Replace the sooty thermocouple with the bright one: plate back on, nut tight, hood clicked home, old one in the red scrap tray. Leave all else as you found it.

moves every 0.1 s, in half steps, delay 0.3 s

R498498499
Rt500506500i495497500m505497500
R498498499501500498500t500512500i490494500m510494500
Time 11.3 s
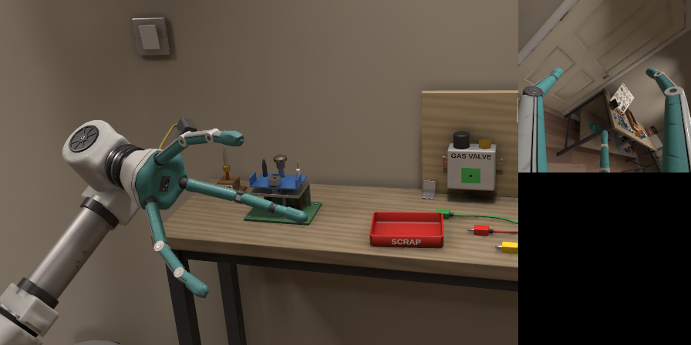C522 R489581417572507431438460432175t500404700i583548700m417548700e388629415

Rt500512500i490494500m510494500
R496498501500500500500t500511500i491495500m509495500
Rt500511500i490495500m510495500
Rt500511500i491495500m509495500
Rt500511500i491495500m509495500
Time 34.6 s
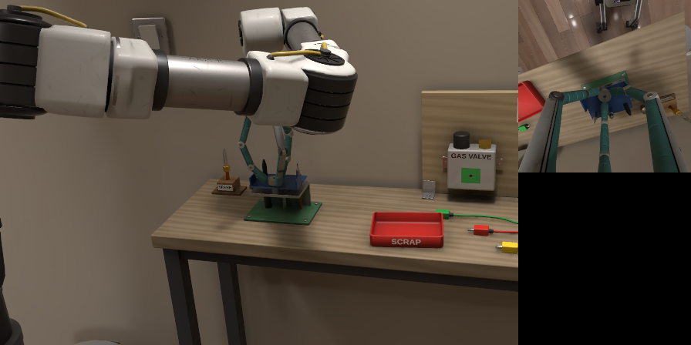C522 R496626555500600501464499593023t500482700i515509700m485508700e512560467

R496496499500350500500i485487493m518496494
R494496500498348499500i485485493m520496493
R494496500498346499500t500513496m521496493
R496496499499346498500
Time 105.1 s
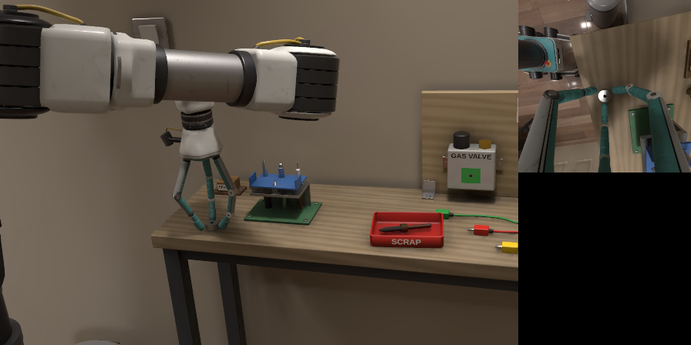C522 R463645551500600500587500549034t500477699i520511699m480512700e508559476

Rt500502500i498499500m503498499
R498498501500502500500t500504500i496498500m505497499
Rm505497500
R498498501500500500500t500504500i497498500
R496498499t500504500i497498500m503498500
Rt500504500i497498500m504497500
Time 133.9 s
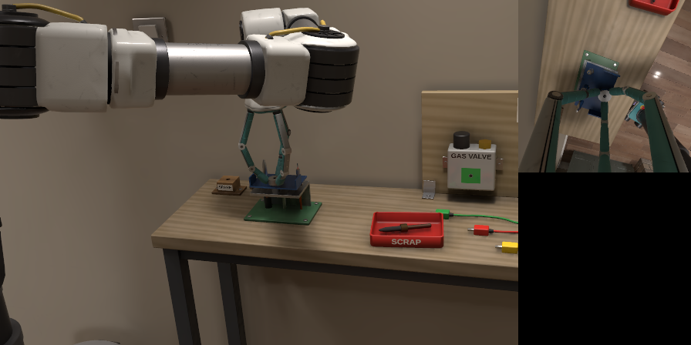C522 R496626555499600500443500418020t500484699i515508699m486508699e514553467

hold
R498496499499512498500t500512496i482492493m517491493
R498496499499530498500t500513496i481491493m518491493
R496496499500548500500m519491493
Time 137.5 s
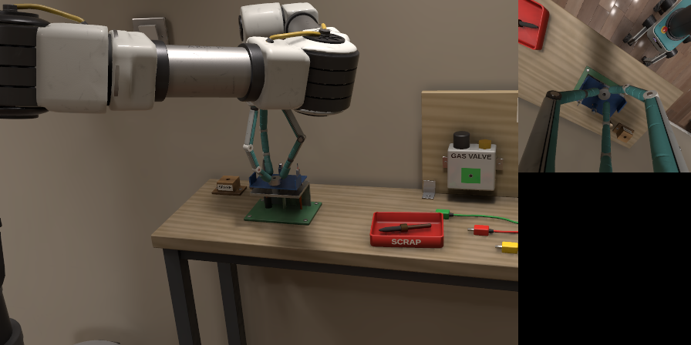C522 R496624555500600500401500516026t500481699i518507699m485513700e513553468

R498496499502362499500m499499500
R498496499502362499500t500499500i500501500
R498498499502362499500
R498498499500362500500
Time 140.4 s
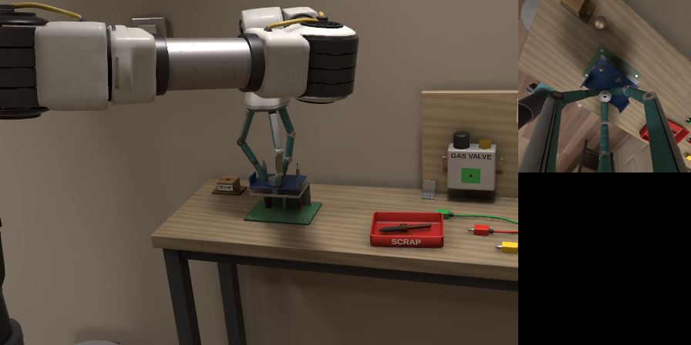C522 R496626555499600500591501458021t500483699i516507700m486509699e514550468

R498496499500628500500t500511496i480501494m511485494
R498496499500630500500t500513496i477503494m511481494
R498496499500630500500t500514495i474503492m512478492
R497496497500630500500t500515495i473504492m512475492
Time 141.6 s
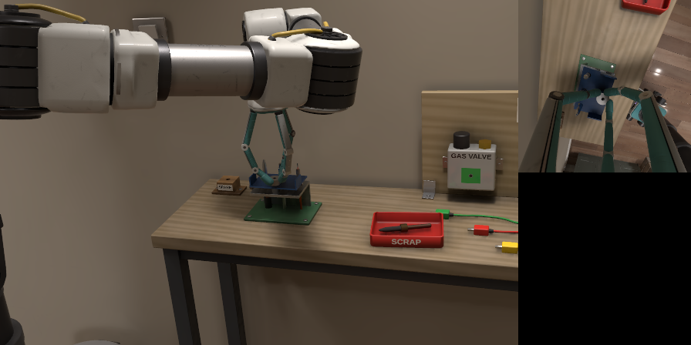C522 R498626554500600500441500419014t500486698i509499696m494515698e514553467

R485494506500520500500t501518493i479510494m510466489
R485494506500538500500t501519493i478510494m510465489
R485494506500556500500t501519493m510465489
R485494506502562499500t501518493
R485494506502564499500t501518493
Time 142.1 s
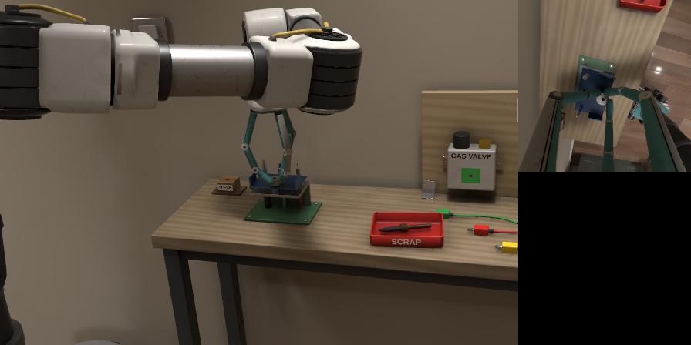C522 R498626554500600499437499422013t500486698i509499696m495516698e513553468

R486494508502564499500t501518493
R486494508502564501500t501518493i478511493m501466492
R484494509502564501500t501518494
R484494511502564501500t501519493i478511494m502465492e500500500
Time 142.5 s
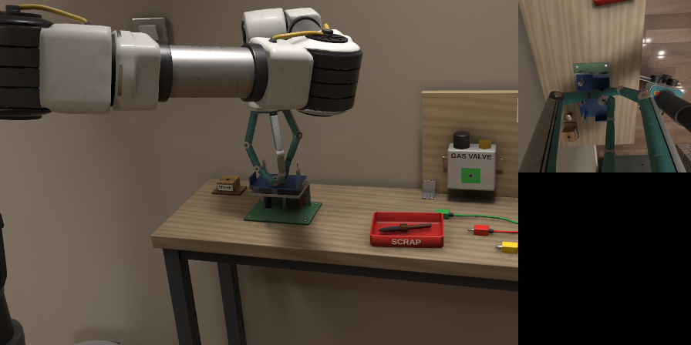C522 R498626554500600499415500447011t500488697i508497696m503515696e513554468

R487494514502564501500t501518494i478508494m501467493
R488494516502564501500t502518493
R488492516502564499500t502518493i478509494m499468493
R488492516502564499500t502518493m497468494
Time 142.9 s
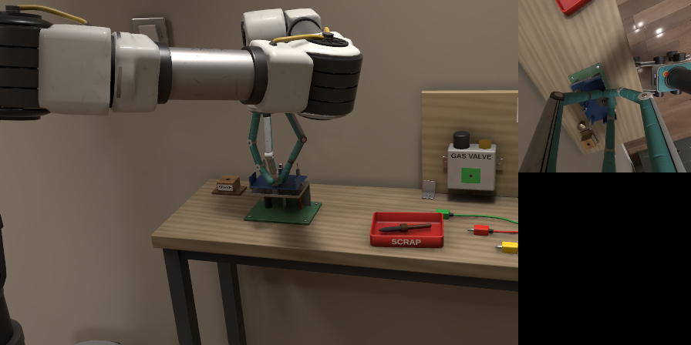C522 R498626553500600499402500480007t500490697i505498695m505513695e513554467

R490492515502564499500t500515495i483497493m506480493
R490492515502564501500
R492492515504564501500
R491494511502564501500t500519494i482500494m502486497
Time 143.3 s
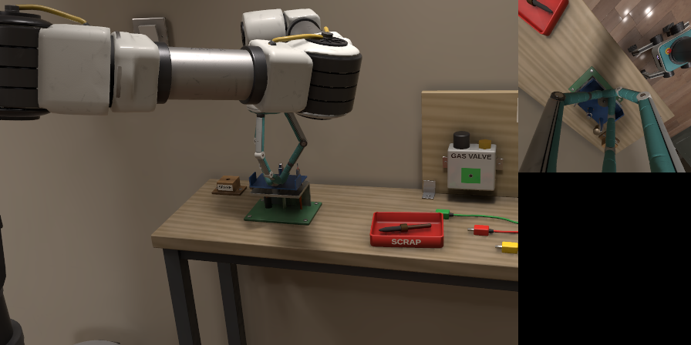C522 R497627553500600499401500515008t500490697i504496695m509512694e513555468

R490496509502560499500
R489496507502544499500
Rt500521493i481501494m502487496
Rt500497501i500512506m484497508
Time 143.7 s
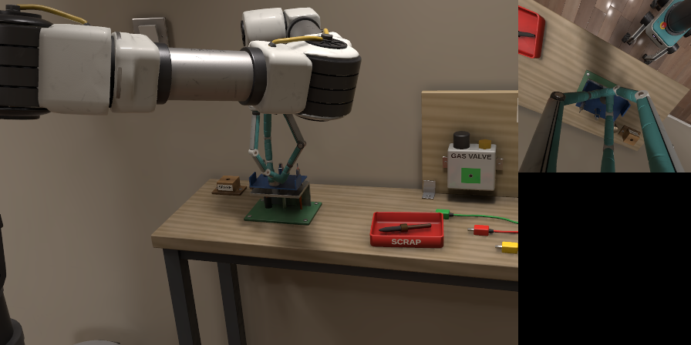C522 R497626554500600500412500548011t500489698i505491694m513504692e513555468

hold
Ri499512505m485498507
Rt500506498i496511501m491496503
R493500506t500506498i501507501m491500503
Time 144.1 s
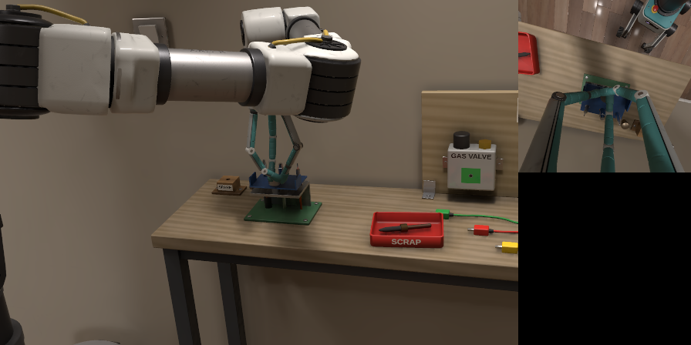C522 R497625554500600500421500561013t500486700i504489695m512503693e513555468

R493494506t500501499i508510503m483504505
R493490504501496502500t500495500i515515504m474510506
R495488504501492502500t500493500i516516504m471511506
R495490504500482500500t500494500i515517503m475508503
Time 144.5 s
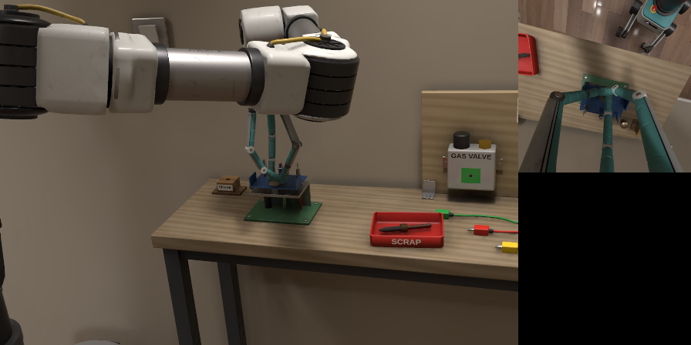C522 R497625555500600500421500561014t500484700i505489695m511502694e513555468

R496494501500470500500i504513501m481506502
R498496499500444500500i498507501m493501501
R498496499500412500500i496503500m502499500
R498496499502384499500i498499500m505498500
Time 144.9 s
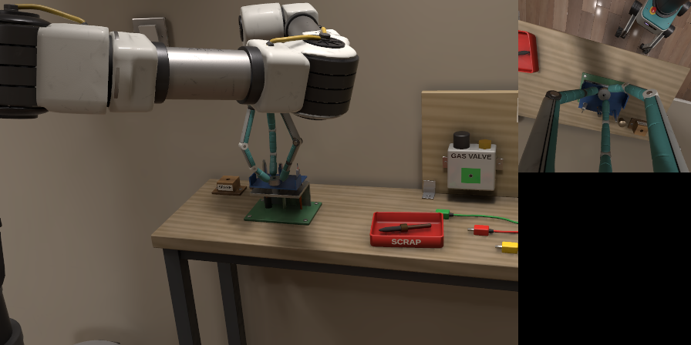C522 R496624555500600500418500557034t500477700i523507699m480512699e513555468

R498496499502368499500
R498498499502362499500
R498498499500360500500
R498498499500382500500
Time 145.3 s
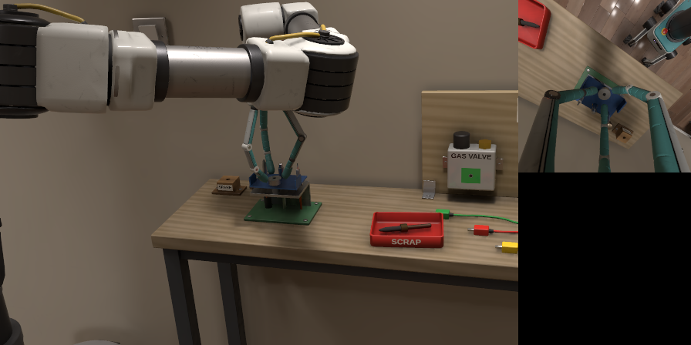C522 R496624555500600500401500514033t500477700i520512700m479511700e513554468

R496498501500422500500
hold
hold
hold
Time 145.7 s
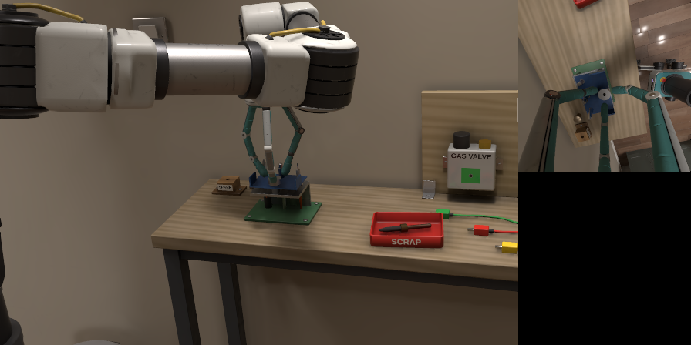C522 R496624555499600500416499446033t500477700i519511700m480511700e514552468

hold
R498508499
R498518499
R498518499
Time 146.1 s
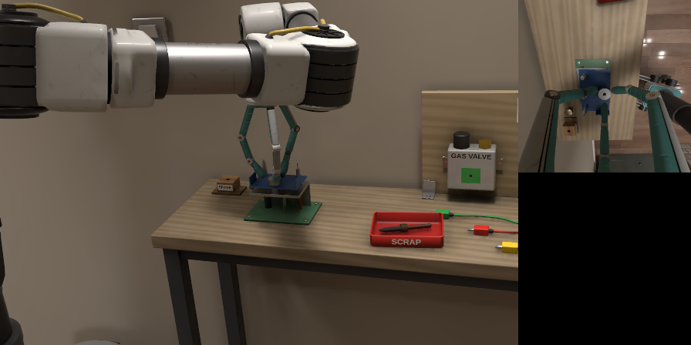C522 R496624555499600500422499438033t500477700i519511700m480511700e514552468

hold
hold
R498500499
hold
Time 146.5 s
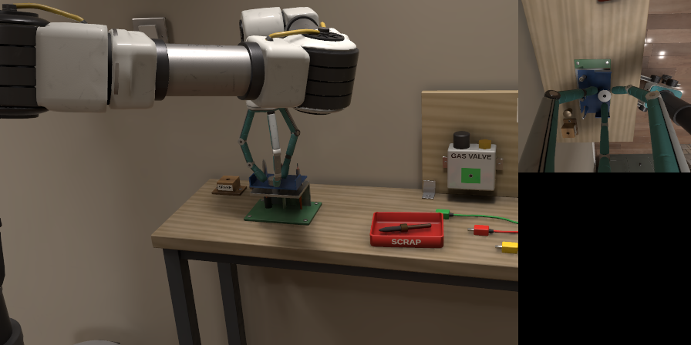C522 R496626555499600500422499438033t500477700i519511700m480511700e513553468

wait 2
R498496501500502500500t500503500i497498500m503498500
Rt500505500i495497500m505497500
Rt500505500m505497500
Rt500505500i495497500m505497500
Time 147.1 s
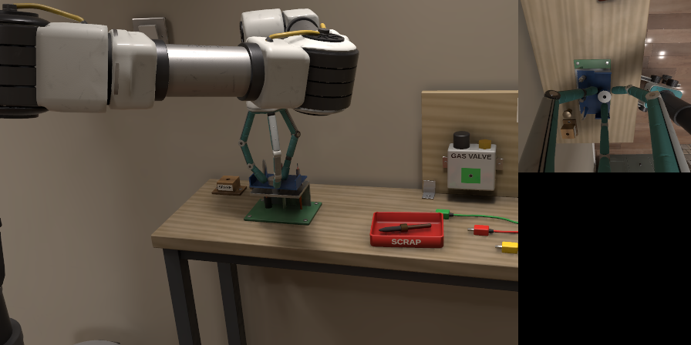C522 R496627555499600500422499438031t500478700i519511700m481511700e513554468

Rt500505500i499499500m501500500
Rt500506498i491495497m509495497
Rt500519492i474485488m526485488
R496498499t500531486i460477478m540477478
R496498499500512500500t500534484i457476474m544475474
R496496499500526500500t500532485i457477475
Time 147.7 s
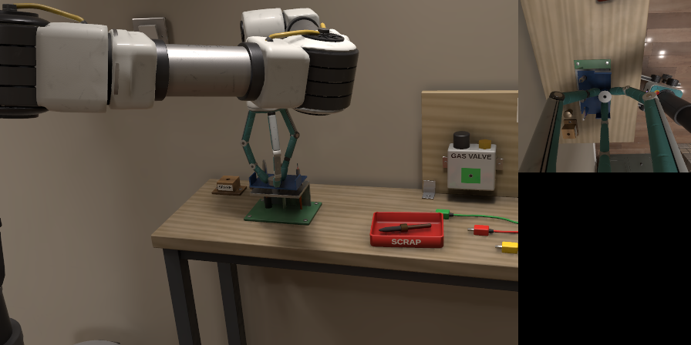C522 R497626555499600500421499438021t500484700i515509700m485508700e513553468

R496496499500538500500i457478476
R496496499499542498500m543473475
R496496499499544498500t500531486i456480476m541472475
R495496497499544498500i454482476m540470475
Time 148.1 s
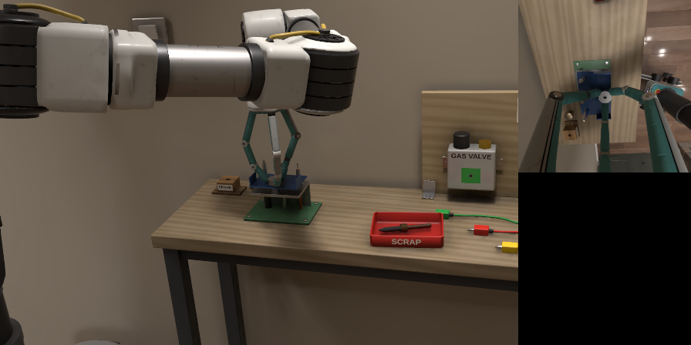C522 R497627555499600500417499444017t500486698i514506699m487509699e513554468

R495496497500546500500
R495496497500546500500i452486476m537468476
R497496497500546500500i451488476m536466476
R495496497500544500500i450490476m534464476
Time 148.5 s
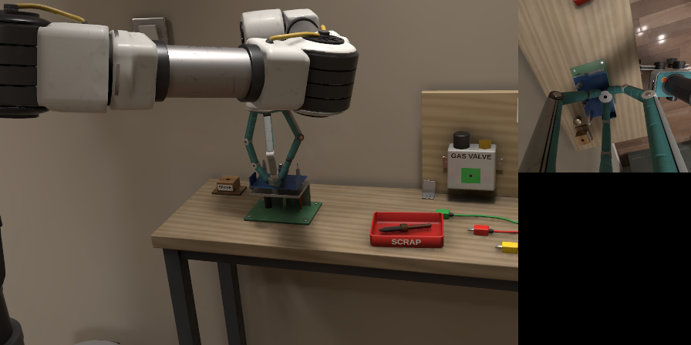C522 R497627556500600500406500465018t500486698i516503699m490512699e513554468

R495496497500536500500i449492476m533462476
R495496497500528500500i449494476m532460475
R495496495500520500500t501531487i448496476m530459475
R496496499500494500500t501531487i448498476m529457475
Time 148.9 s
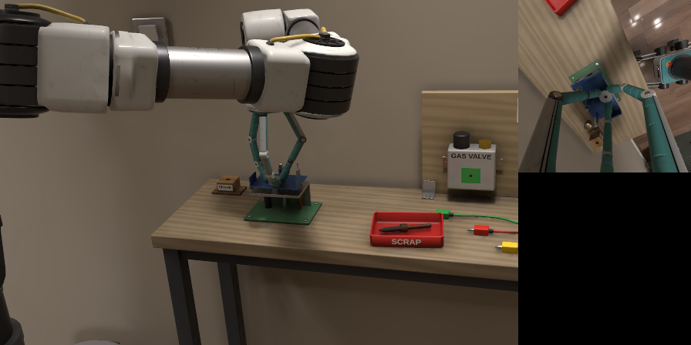C522 R497627556499600500401499489018t500487697i517500698m493514698e513555468

Rt501531487i447499476m528456475
Rt501531487i447500476m528455475
Rt501531487i446501476m528454475
Rt501531487i446502476m528453474
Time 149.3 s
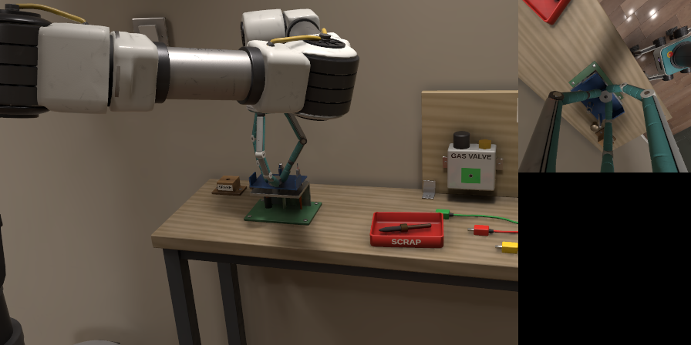C522 R497627556499600500400499495018t500487698i517500698m493514698e513555468

R496496499500502500500t501519493i465498487m522472486
Rt500503499i494500499m503495499
R496492499500504500500t500499500i501500500m499500500
R495482497t500499500i501501500m498501500
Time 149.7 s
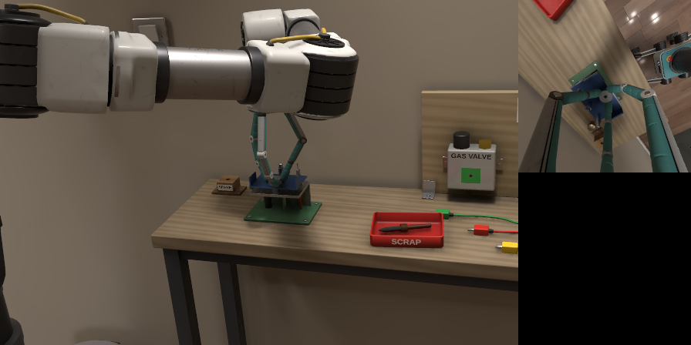C522 R497627556499600500400499491018t500486698i517501699m492514699e513555468

R495474497t500499500i500502500m498501500
R495476497t500499500i501502500m498501500
Rt500496500i502505500m494500500
Rt500495501i501507500m492498500
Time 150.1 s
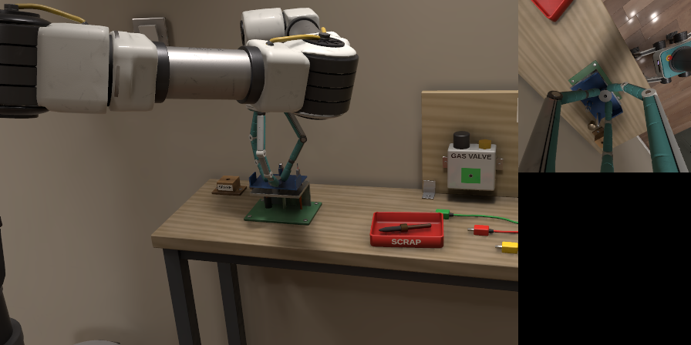C522 R497625555499600500400499493024t500483698i520501699m490515699e513554468

Ri500507500m493497500
Rt500498501
R498496499t500497500i501503500m497499500
R496476499t500497500m497500500
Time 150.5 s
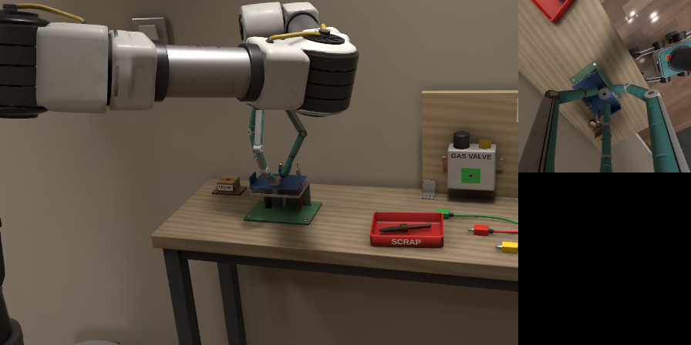C522 R496624555499600500400499493031t500478699i520509699m482513699e513554468

R496450501i501502500
R487434528499510498500
R478436562499522498500
R467454600499536498500
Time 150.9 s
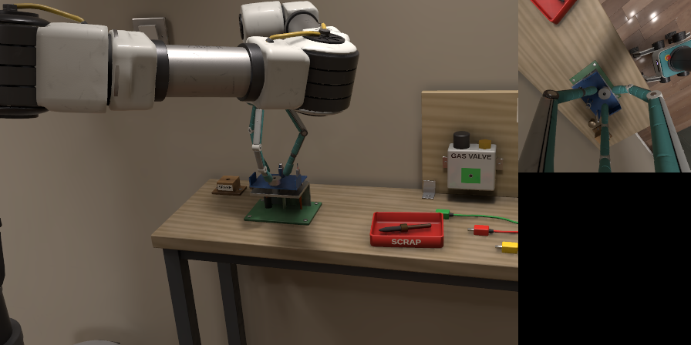C522 R496621555499600500400499493036t500475699i521512699m479513699e513553468

R460474625499544498500
R456492634499548498500
R454508635501548498500
R461540616501542498500
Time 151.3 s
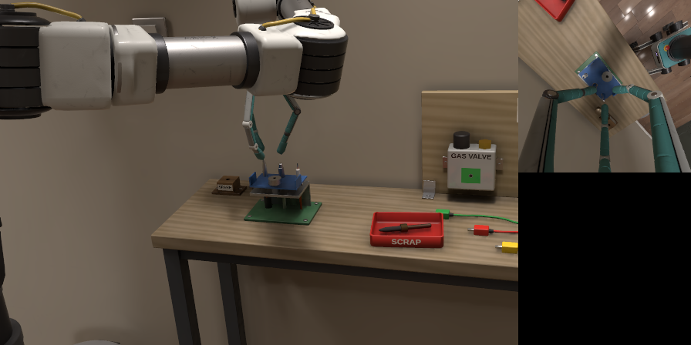C522 R493613568500600500400500508037t500475699i521512699m478513699e508549481

R470576589501532498500
R482604555502520499500
R490616525
R496604509
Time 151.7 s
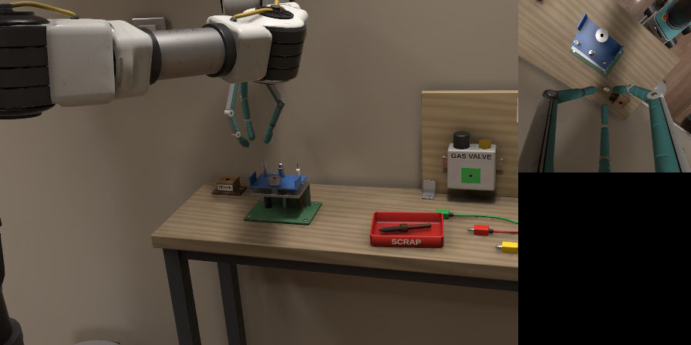C522 R487618587500600499405500531037t500475699i521512699m478513699e495549499

R498586501
R499556498
R498530499
hold
